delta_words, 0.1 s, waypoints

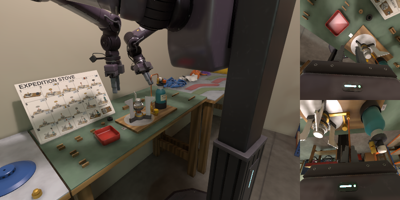R -5 231 873, 42 83 -38, 66 0 75, 5. L -167 212 697, 0 100 0, 10 0 99, 33. Base. Camera 434, -1 36 93, 100 4 0

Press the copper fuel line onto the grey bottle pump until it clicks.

R down 10 tipaway 0 close 5 L right 0 cw 1 B500500500
